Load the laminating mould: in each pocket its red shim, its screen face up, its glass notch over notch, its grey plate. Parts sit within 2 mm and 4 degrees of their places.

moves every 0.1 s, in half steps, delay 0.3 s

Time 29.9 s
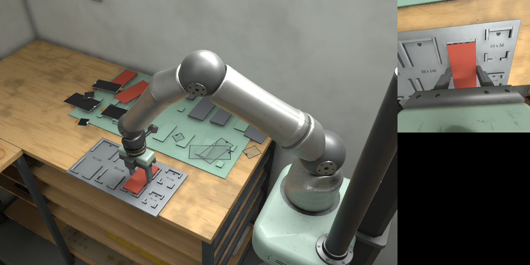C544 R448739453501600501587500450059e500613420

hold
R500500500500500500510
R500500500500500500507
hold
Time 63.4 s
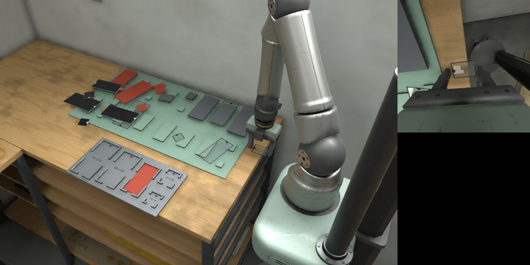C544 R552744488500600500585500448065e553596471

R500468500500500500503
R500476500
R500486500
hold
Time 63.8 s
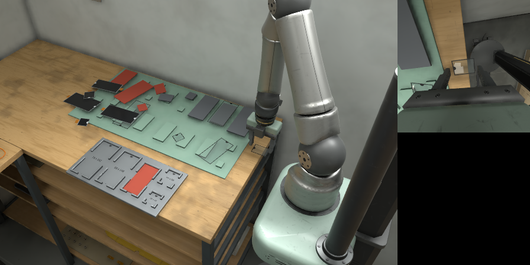C544 R552739488500600500585500448065e552593465

hold
hold
R501500506501524498497
R501500511503552497492
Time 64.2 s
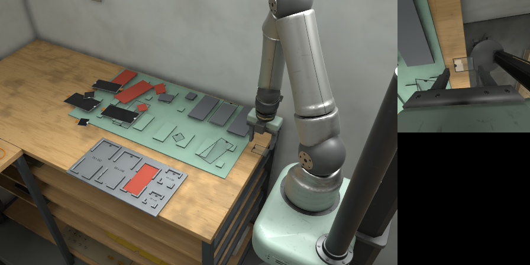C544 R552735488500600500585500448068e552590461

R503500513503572497500
R504500511503584497496
R507500504502590494500
R511500496502592494500
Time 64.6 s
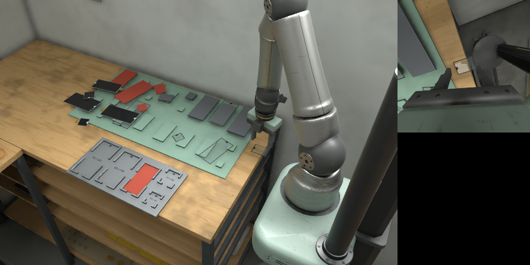C544 R552735490501600501568500427060e549591460

R513500490501590496500
R516500484499588494500
R512500482499572494500
R508500484500554497497
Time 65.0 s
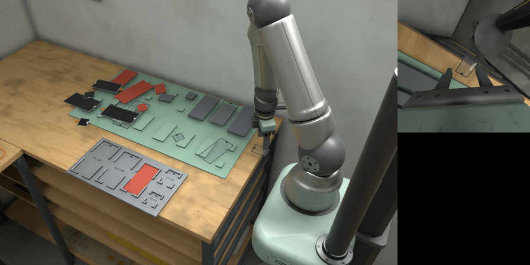C544 R555735490506600500497500400056e537594457

R506500489498534499500
R504502495500516497500
R501502498501506498500
hold
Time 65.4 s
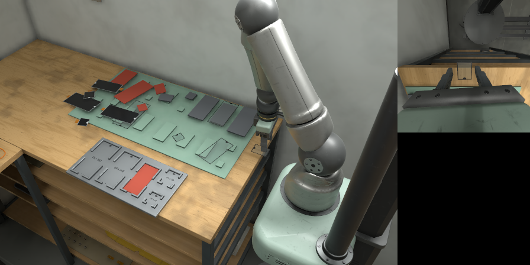C544 R557735487507600496456500410053e532596455

hold
hold
R501518498
R503534497
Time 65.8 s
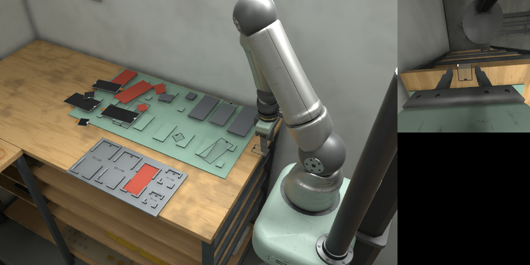C544 R557735486508600496452500412053e531596454

R501536498
R501528498499500502500
R503520500
R503512500500500500500
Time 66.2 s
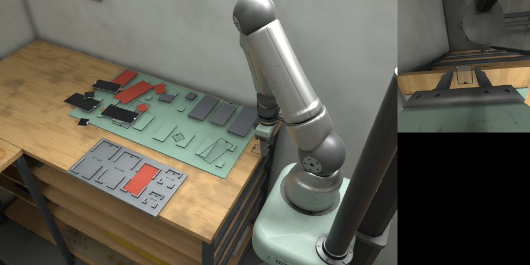C544 R557740486508600496452500412053e531598459

hold
hold
R500500500500500500487
hold
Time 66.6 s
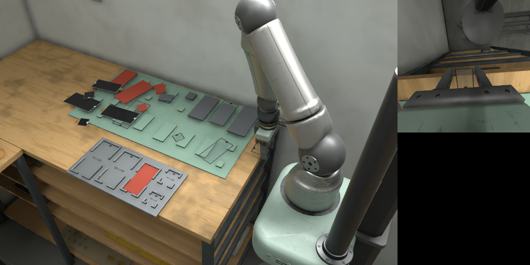C544 R558744486507600496452500412053e533601464

hold
hold
hold
R500500500500500500495
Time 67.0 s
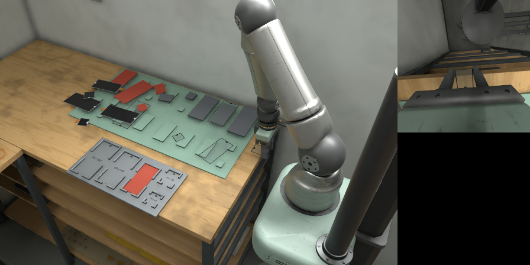C544 R558744486507600496452500412043e533601465

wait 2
R497484503
R494466508
R479452522500494500500
R464446543500486500500
R448464566500472500500
R436488584500456500500
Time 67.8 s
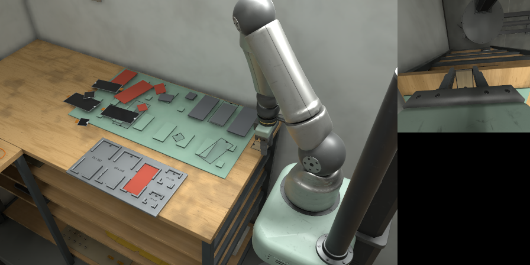C544 R556738488507600496454500411043e530598457

R428500594500448500500
R426502592500446500500
R426500592500448500500
R426500592502448501500
